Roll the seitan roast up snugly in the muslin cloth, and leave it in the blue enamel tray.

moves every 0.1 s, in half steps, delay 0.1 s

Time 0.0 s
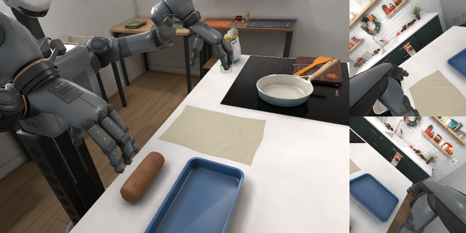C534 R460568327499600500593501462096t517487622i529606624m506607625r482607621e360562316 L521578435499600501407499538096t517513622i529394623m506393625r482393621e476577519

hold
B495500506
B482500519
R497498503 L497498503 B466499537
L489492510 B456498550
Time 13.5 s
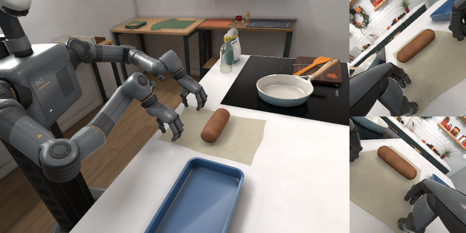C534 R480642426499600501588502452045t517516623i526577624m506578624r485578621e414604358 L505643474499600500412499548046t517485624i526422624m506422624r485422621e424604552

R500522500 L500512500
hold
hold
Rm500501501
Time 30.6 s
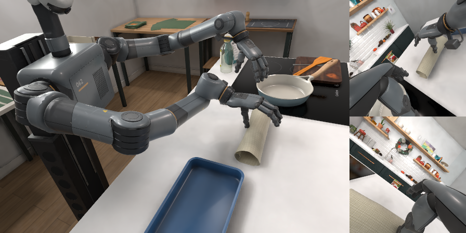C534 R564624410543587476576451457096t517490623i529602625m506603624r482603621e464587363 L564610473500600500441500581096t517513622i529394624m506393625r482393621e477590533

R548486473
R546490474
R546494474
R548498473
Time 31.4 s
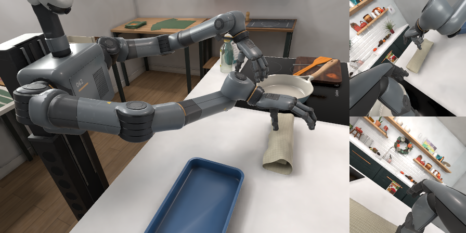C534 R583619399542587476576451457095t517491623i529602625m506603624r482603621e466584372 L564610473500600500441500581096t517513622i529394624m506393625r482393621e477590533

R479498510515500526500
R471510517517500529500
R471516517515500530500
R472516517515500528500
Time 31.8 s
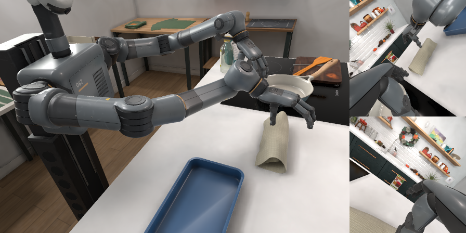C534 R578619401526596486583471453095t517491623i529602625m506603624r482603621e467582372 L564610473500600500441500581096t517513622i529394624m506393625r482393621e477590533

R476512514514500524500
R485506509
hold
R500500498500500502500
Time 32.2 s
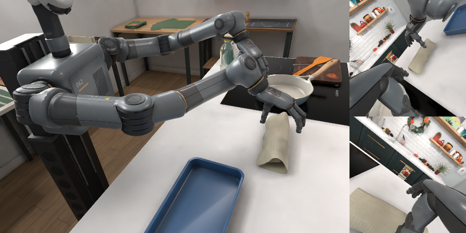C534 R574621404512599494586486451095t517491623i529602625m506603624r482603621e467582373 L564610473500600500441500581096t517513622i529394624m506393625r482393621e477590533

hold
hold
hold
hold
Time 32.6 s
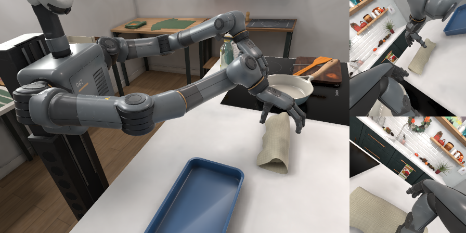C534 R574621404512599494586487451095t517491623i529602625m506603624r482603621e467582373 L564610473500600500441500581096t517513622i529394624m506393625r482393621e477590533

hold
R502498498
hold
hold
hold
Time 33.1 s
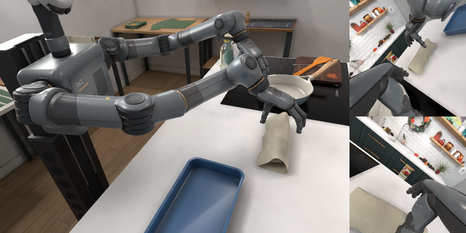C534 R574621404512599494586487451095t517491623i529602625m506603624r482603621e467581373 L564610473500600500441500581096t517513622i529394624m506393625r482393621e477590533

R496512511500492498500
R491526520498486498500
R493548516498490498500
R497566507500496500500e496522499
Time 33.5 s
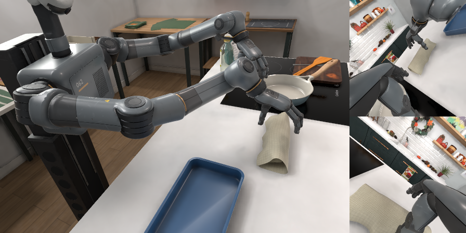C534 R573627406513599494589485457095t517491623i529602625m506603624r482603621e466585372 L564610473500600500441500581096t517513622i529394624m506393625r482393621e477590533

R500570502e497524507
R502560500t500505501i500498500m500497500r500498500
R500546500t500511501i499492500m500491500r501493500
R498532500t500512500i499489500m500488500r501489500
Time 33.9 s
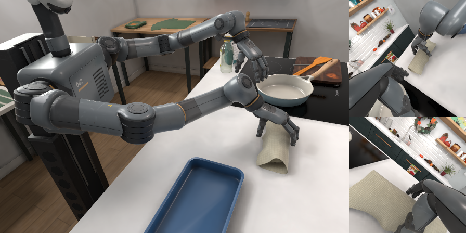C534 R573640407513599494589486457086t517496624i528598625m506599624r483600621e466590373 L564610473500600500441500581096t517513622i529394624m506393625r482393621e477590533

R498516498t500505500i500495500m500499500r501494500
R498506500t500504500i500498500m500498500r501493500
Rt500513500i499493500m500494500r501493500
Rt501520500i499488501m500491500
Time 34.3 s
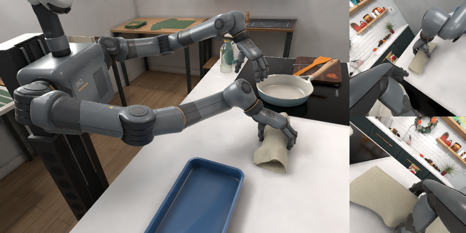C534 R573642407513599494589486457066t517508624i528591625m506591624r484590621e465591374 L564610473500600500441500581096t517513622i529394624m506393625r482393621e477590533

Rt501517499i499489500m500492500r500495500
R500496500t501516499i499489500m500493500r501494500
R500484500
R500466500t501517498i499489500
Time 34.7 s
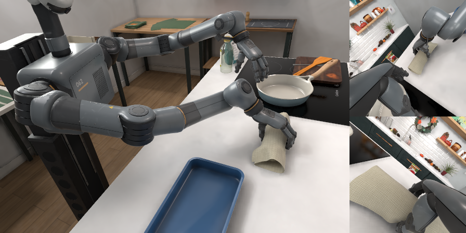C534 R573641407512599494589486457065t517508624i527589625m506589625r484589621e465590374 L564610473500600500441500581096t517513622i529394624m506393625r482393621e477590533

R500442500r500498500
R496422499i499489500m500493499
R488420492t500519499i499488500
R481430485e496466464
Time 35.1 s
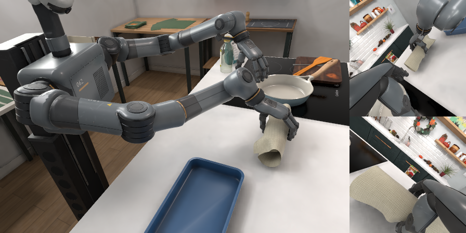C534 R572628406513599494589486458064t517508624i527589625m506589625r484589621e466585370 L564610473500600500441500581096t517513622i529394624m506393625r482393621e477590533

R477452482
R479472481
R486488488m500493499
hold
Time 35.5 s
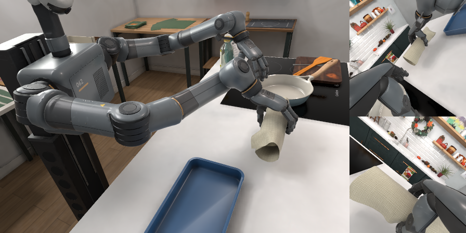C534 R568622402513599494589486457065t516507624i527589625m506589625r484589621e464582363 L564610473500600500441500581096t517513622i529394624m506393625r482393621e477590533

hold
hold
hold
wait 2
R496494501
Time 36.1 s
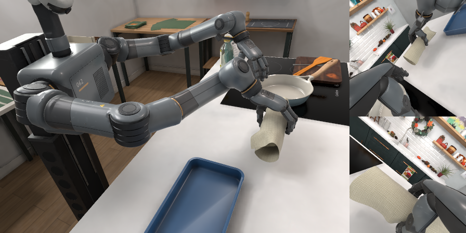C534 R568622402513599494589486457065t516507624i527588625m506589624r484589621e464582364 L564610473500600500441500581096t517513622i529394624m506393625r482393621e477590533

hold
hold
hold
R483494487
R467494471
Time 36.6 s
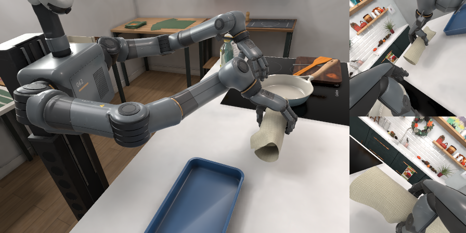C534 R568622402513599494589486458065t516507624i527588625m506589624r484589621e464582362 L564610473500600500441500581096t517513622i529394624m506393625r482393621e477590533

R449494450
R435492438
R425494428500502500500e446502410
R422494426e438492411
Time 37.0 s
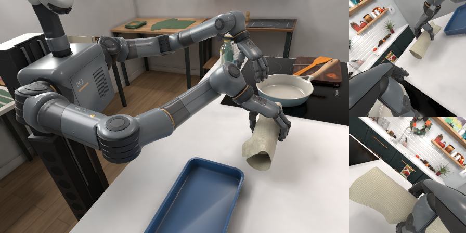C534 R554622389513599494589485457065t516507624i527588625m506589624r484589621e455584344 L564610473500600500441500581096t517513622i529394624m506393625r482393621e477590533

R422494426
R422492426
R423492428
R422494426
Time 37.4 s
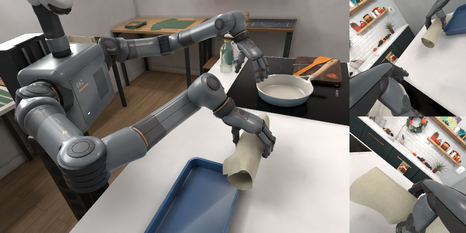C534 R540621375513599494589485457065t516507624i527588625m506589624r484589621e439583328 L564610473500600500441500581096t517513622i529394624m506393625r482393621e477590533

R422494426500502500500e413476444
R422494426e410470451
R422494426e401464456
R422494426e397460467
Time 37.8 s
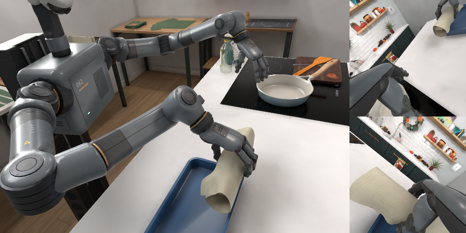C534 R523621359514599494589485456065t516507624i527588625m506589624r484589621e418577317 L564610473500600500441500581096t517513622i529394624m506393625r482393621e477589533

R423494428e395446478
R425502432500502502500
R442522445
R459546462
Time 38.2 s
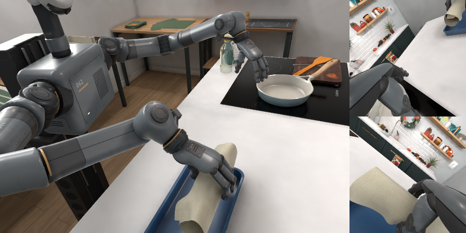C534 R507622344513599494588485455065t516507624i527588625m506589624r484589621e398567313 L564610473500600500441500581096t517513622i529394624m506393625r482393621e477590533

R479562483
R489564498
R487548508
R480534512
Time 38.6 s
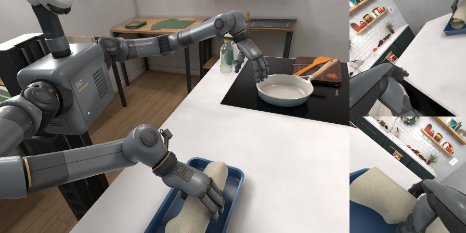C534 R503635340513599494588486455065t516507624i527588625m506589624r484589621e396570313 L564610473500600500441500581096t517513622i529394624m506393625r482393621e477590533

R480522512t501512500i500494500m500497500r500501500
R487518506t501497502i500504501m500505501r499507500
R494508503t501488500i501511500m500511500r499511500
Rt501486499i501511499m500511499
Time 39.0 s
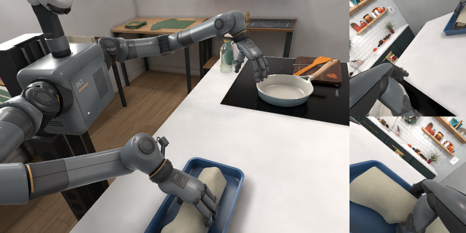C534 R500640342513599494588485455074t517503625i528594626m506594625r483595622e395571313 L564610473500600500441500581096t517513622i529394624m506393625r482393621e477590533

Rm500507499
Rt500496499i500502500m500502500
hold
hold
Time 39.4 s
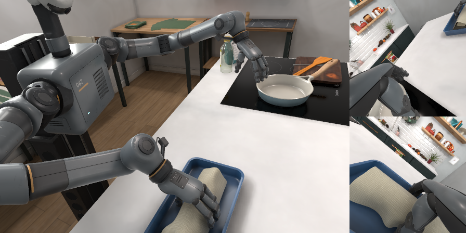C534 R500640342513599494588486455091t517493624i529601625m506600624r483600621e395571313 L564610473500600500441500581096t517513622i529394624m506393625r482393621e477590533

R500502498
hold
R500502500
hold
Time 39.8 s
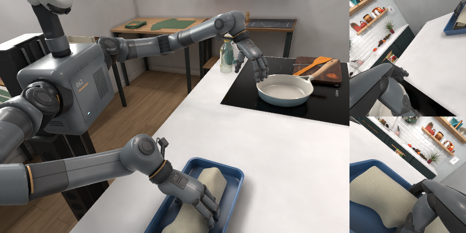C534 R500641342513599494588486455090t517493623i528600625m506600625r483600621e395571313 L564610473500600500441500581096t517513622i529394624m506393625r482393621e477590533

hold
hold
R500492500
R500484500
R500476500
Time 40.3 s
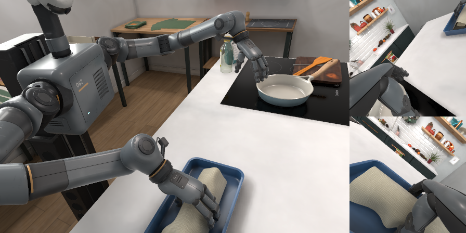C534 R500639342513599494588486455090t517493623i528600625m506600625r483600621e395570313 L564610473500600500441500581096t517513622i529394624m506393625r482393621e477590533

R500468500t500498500i500502500m500503500r500503500
R500448500t500494498i501506498m500507500r499507500
R498428502
R498408502t500496499
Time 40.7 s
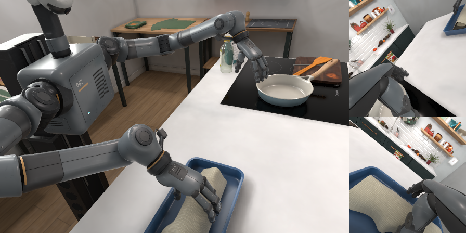C534 R500628342513599494588486455096t517489622i529605624m506606625r482606621e392565314 L564610473500600500441500581096t517513622i529394624m506393625r482393621e477590533

R495400507
R488402526
R483414544
R484442539
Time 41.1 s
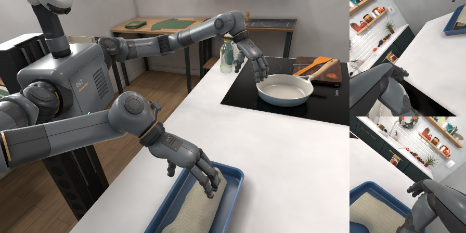C534 R497606348513599494588485455096t517487622i529606623m506607625r482607621e390558315 L564610473500600500441500581096t517513622i529394624m506393625r482393621e477590533

R489472530
R492486526e513522494
R494486525498498500500e524558486
R492486524e534590484
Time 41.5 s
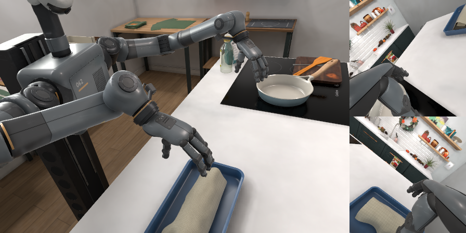C534 R495603354513599493589486456096t517487622i529606623m506607625r482607621e392563314 L564610473500600500441500581096t517513622i529394624m506393625r482393621e477590533

R490484522e545624488
R489482520e562658504
R490482522500502500500e584672530
R490484522e585648548
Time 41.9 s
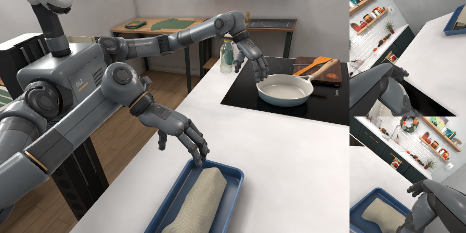C534 R493599359513599494588486455096t517487622i529606623m506607625r482607621e405595315 L564610473500600500441500581096t517513622i529394624m506393625r482393621e477590533

R495490517500500500500e551578536
R497496509500500500500
hold
hold
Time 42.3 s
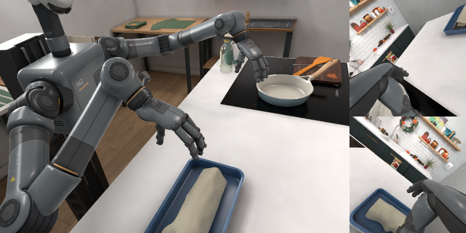C534 R492598360513599494588486455096t517487622i529606623m506607625r482607621e411605320 L564610473500600500441500581096t517513622i529394624m506393625r482393621e477590533

hold
hold
hold
hold
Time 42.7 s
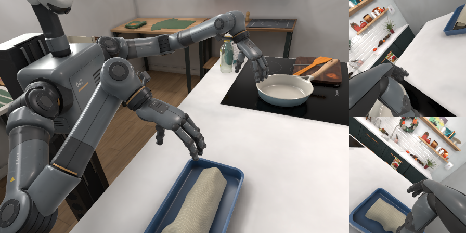C534 R492598360513599494588486455096t517487622i529606623m506607625r482607621e411605320 L564610473500600500441500581096t517513622i529394624m506393625r482393621e477590533

hold
hold
hold
hold
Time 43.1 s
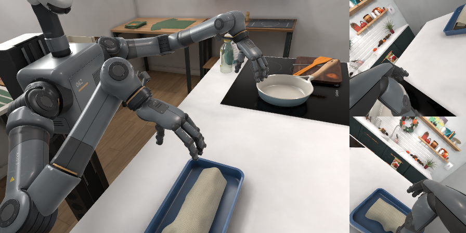C534 R492598360513599494588486455096t517487622i529606623m506607625r482607621e411605320 L564610473500600500441500581096t517513622i529394624m506393625r482393621e477590533

hold
R500500500
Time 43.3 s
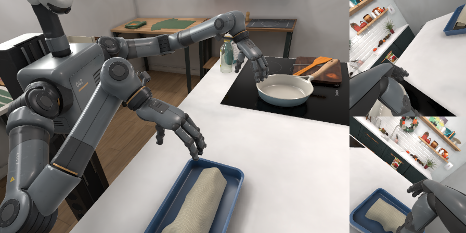C534 R492598360513599494588486455096t517487622i529606623m506607625r482607621e411605320 L564610473500600500441500581096t517513622i529394624m506393625r482393621e477590533

done
